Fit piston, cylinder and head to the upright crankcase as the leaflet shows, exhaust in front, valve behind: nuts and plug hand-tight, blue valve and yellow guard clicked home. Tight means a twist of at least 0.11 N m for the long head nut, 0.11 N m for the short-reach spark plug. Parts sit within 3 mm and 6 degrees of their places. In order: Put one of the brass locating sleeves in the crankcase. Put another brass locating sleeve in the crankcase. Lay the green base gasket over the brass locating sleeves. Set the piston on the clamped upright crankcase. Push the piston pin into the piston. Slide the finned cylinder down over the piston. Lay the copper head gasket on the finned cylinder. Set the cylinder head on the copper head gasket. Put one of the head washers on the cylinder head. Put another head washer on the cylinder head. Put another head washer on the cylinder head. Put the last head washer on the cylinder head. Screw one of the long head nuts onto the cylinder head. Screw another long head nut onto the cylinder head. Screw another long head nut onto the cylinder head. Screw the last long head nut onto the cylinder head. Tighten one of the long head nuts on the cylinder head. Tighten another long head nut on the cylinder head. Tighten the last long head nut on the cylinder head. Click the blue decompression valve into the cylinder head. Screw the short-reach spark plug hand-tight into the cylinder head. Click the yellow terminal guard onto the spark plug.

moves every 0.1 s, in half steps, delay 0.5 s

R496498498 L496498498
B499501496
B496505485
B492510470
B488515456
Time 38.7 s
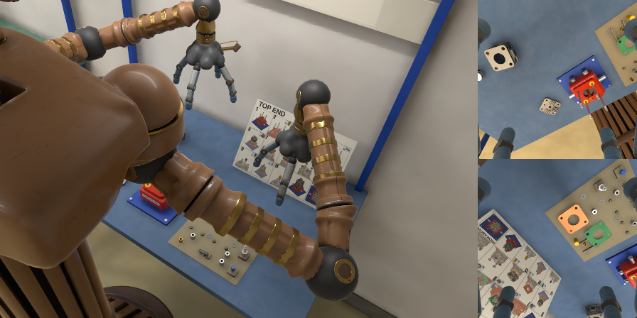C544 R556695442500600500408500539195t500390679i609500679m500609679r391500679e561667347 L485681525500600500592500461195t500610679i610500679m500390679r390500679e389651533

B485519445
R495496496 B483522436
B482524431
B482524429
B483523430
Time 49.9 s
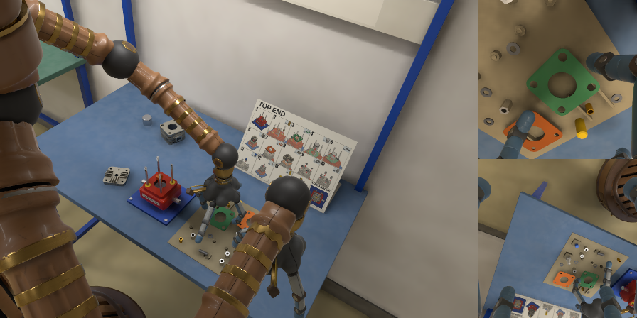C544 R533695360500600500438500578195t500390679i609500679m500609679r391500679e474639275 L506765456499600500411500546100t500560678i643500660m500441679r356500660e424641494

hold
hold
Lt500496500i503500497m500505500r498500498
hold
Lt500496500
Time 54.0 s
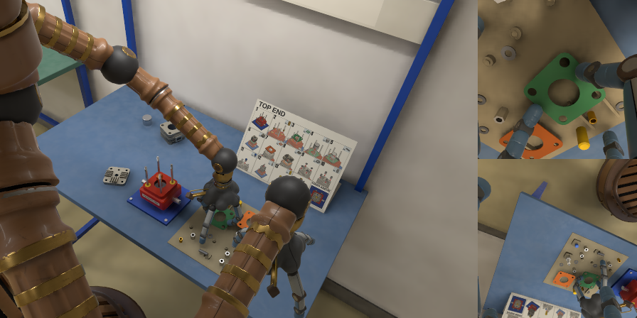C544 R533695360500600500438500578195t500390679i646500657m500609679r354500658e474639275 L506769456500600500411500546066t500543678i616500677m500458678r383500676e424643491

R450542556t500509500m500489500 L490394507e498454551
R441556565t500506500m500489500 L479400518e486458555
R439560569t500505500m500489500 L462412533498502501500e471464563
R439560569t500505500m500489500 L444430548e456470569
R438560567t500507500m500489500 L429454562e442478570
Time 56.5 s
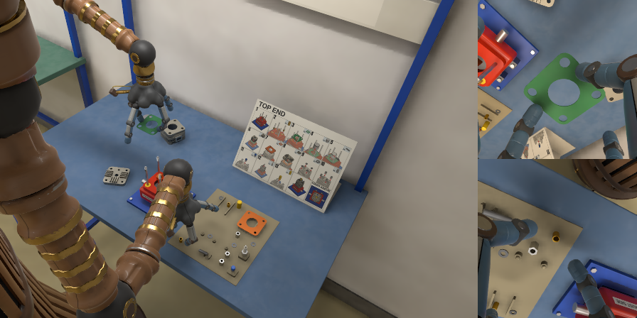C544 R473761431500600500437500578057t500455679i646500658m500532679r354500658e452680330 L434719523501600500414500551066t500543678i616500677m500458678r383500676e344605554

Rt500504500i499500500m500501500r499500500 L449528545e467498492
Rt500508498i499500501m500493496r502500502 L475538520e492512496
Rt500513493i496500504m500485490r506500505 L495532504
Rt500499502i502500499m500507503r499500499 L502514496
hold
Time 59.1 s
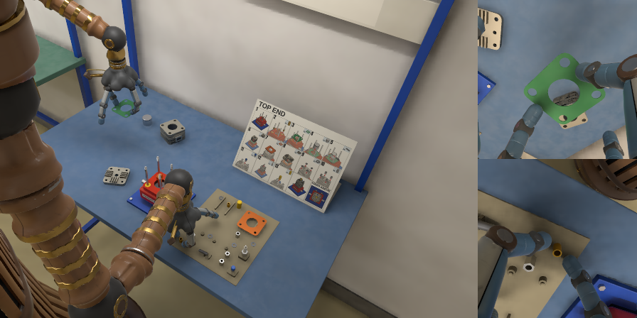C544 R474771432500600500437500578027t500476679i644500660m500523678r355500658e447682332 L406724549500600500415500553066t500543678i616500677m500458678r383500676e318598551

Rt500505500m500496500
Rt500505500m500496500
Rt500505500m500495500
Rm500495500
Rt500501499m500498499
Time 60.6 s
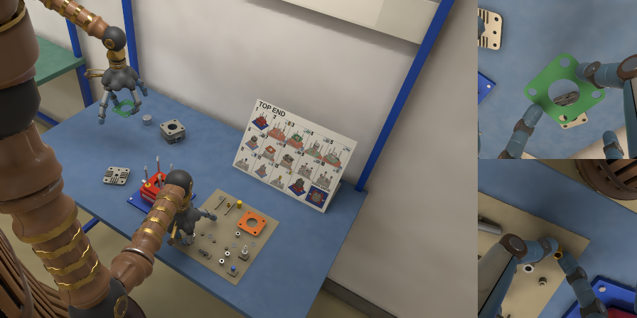C544 R474771432500600500438500578007t500488678i634500667m500514678r363500664e447682332 L406724549500600500415500553066t500543678i616500677m500458678r383500676e318598551

R497418500
R490410507e498504514
R482412520e491508531
R465424540498502501500e476514555
R451440555
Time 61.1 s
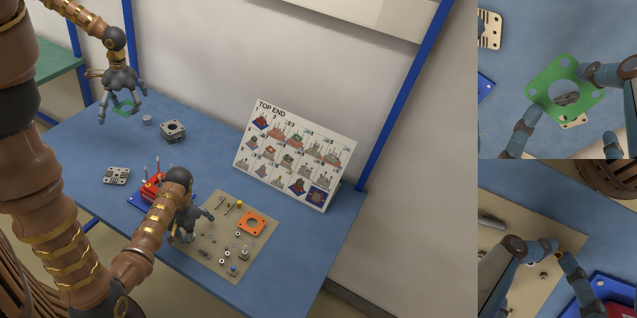C544 R474766432500600500438500578007t500488679i632500669m500515678r374500672e447682331 L406724549500600500415500553066t500543678i616500677m500458678r383500676e318598551

R443452564
R441456568499502498500e430516591
R441458568
R442458567
R442458567500502500500
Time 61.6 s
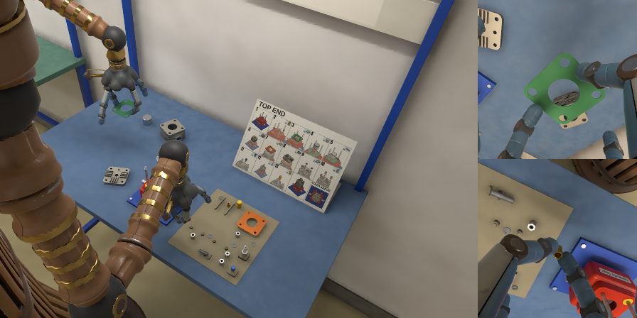C544 R470744437500600501438499578007t500488679i632500669m500515678r379500674e445683335 L406724548500600500415500553066t500543678i616500677m500458678r383500676e318598551

R442458567
R444460566
R447464560502502499500
R461486541
R480510520
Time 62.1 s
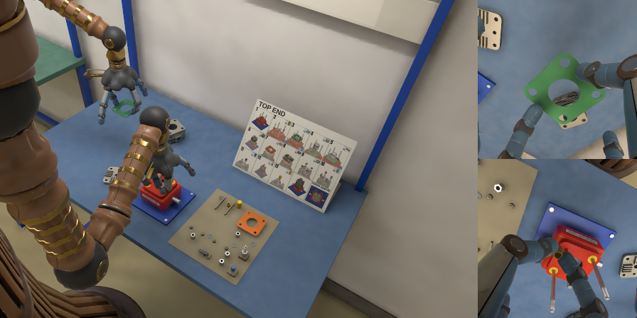C544 R454731456500600500439500579007t500488678i632500669m500515678r379500674e429686357 L406724549500600500415500553066t500543678i616500677m500458678r383500676e318598551

R494512505500500500500
hold
hold
hold
hold
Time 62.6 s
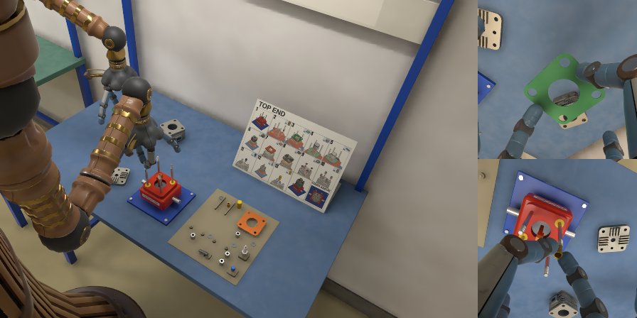C544 R440723473500600500441500580007t500488678i632500669m500515678r379500674e415683376 L406724549500600500415500553066t500543678i616500677m500458678r383500676e318598551

R502500499
hold
R503500498
R502502496
R500504497
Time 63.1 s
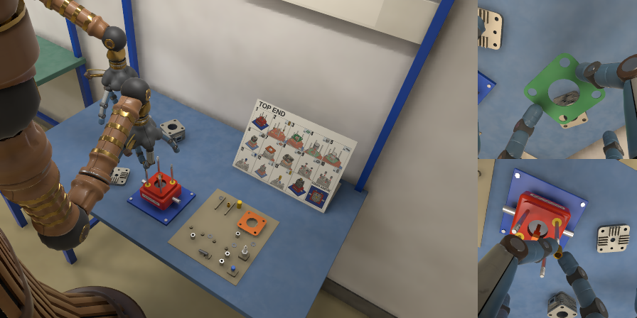C544 R439725474500600500441500580007t500488678i632500669m500515678r379500674e415683377 L406724548500600500415500553066t500543678i616500677m500458678r383500676e318598551

R498506497
R498508497
R499510496
R500512497
R500516497
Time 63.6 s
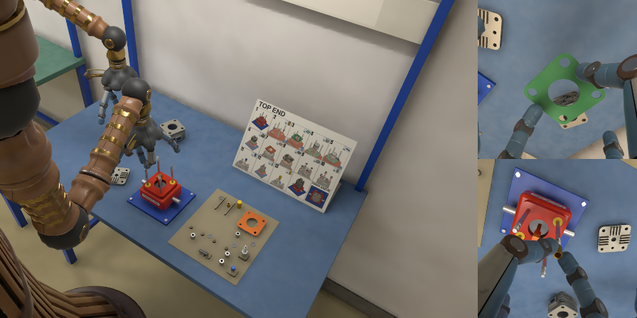C544 R440725474500600500441500580007t500488678i632500669m500515678r379500674e415683377 L406724549500600500415500553066t500543678i616500677m500458678r383500676e318598551

R499520496
R499526496
R499532496
R500538497
R500544497
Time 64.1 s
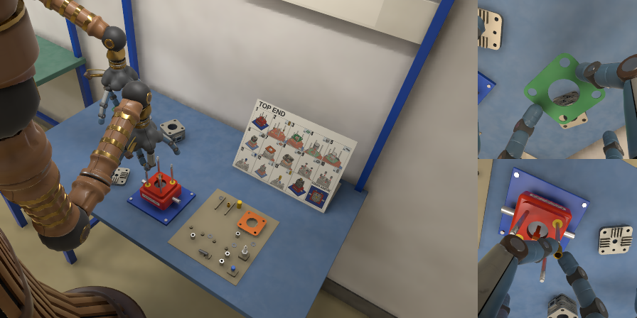C544 R440727474500600500441500580007t500488678i632500669m500515678r379500674e415683376 L406724549500600500415500553066t500543678i616500677m500458678r383500676e318598551

R500546497
R499544496
R499536496
R499526496e494498502
R499516496
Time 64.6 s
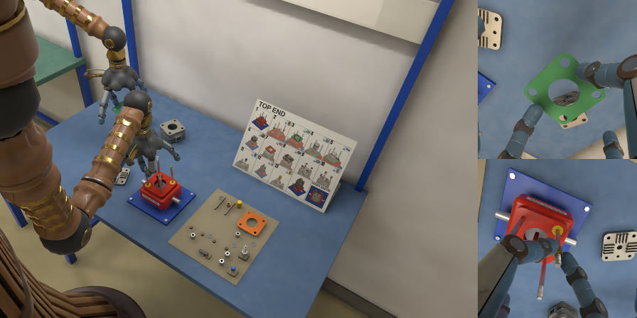C544 R440736474500600499441501580007t500488678i632500669m500515678r379500674e417684374 L406724549500600500415500553066t500543678i616500677m500458678r383500676e318598551

R498510497
R500506497
hold
hold
Rt500503498m501495497
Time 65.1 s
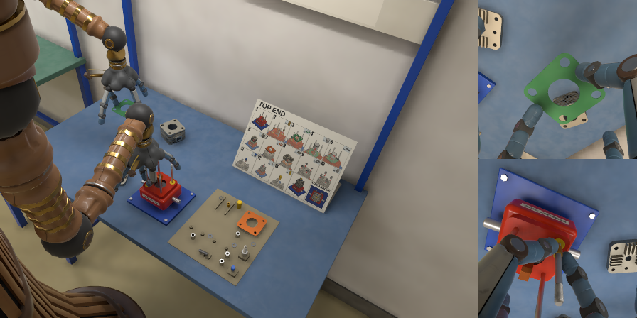C544 R440747474500600499441500580007t500488678i632500669m500515678r379500674e418684373 L406724549500600500415500553066t500543678i616500677m500458678r383500676e318598551

Rt500501499m500498499
Rt500499500m500501500
Rt500499500m500501500
Rt500498500m500502500
Rt500498500m500503500
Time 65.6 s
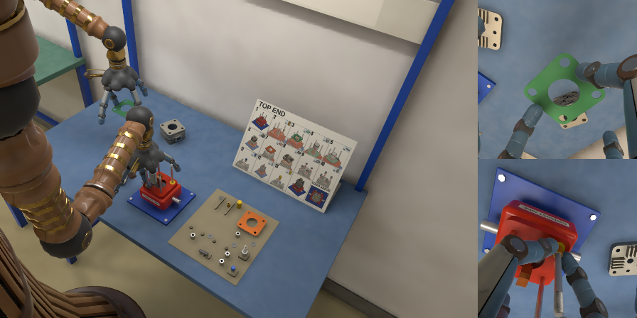C544 R440749474500600500441500580007t500488678i632500669m500515678r379500674e418684372 L406724548500600500415500553066t500543678i616500677m500458678r383500676e318598551

Rt500494500i502500498m500505500r496500498
Ri508500494m500503500r486500492
Rt500496500i509500493r484500490
Rt500498500i510500492r484500489
Ri506500494m500501500r488500491
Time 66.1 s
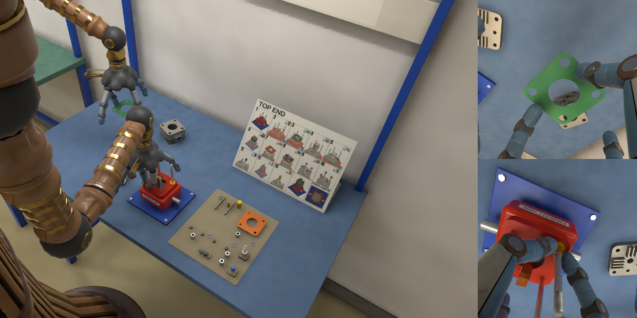C544 R440749474500600500441500580011t500486679i632500669m500516679r379500674e418684372 L406724549500600500415500553066t500543678i616500677m500458678r383500676e318598551

Rr492500493
Ri505500496r495500496
Ri503500497
Ri503500497r495500496
R500494497i505500496r497500497
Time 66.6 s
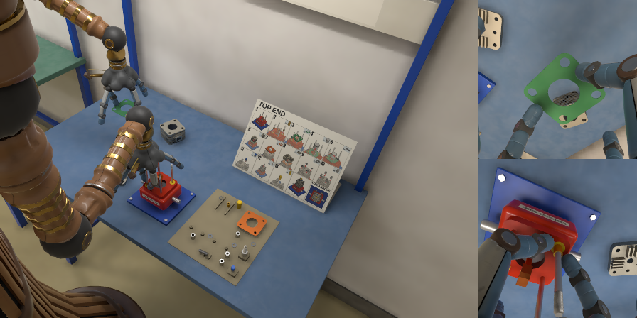C544 R440749474500600500441500580020t500480679i640500663m500520678r363500665e418684372 L406724549500600500415500553066t500543678i616500677m500458678r383500676e318598551

R500472497i505500496
R498446497
R498418497i504500497
R500402497
R505396496500502500500
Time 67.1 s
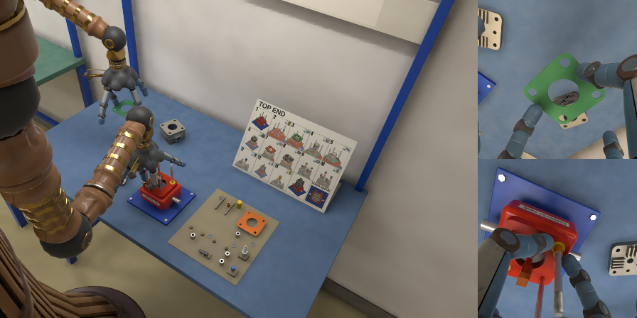C544 R440749474500600500441500580022t500480679i640500662m500521678r355500659e418684372 L406724549500600500415500553066t500543678i616500677m500458678r383500676e318598551

R515402497500506500500t500497500m500503500e473488544
R548432498497524500500
R579470497497540500500
R601496496498548501500
R605508495500550500500
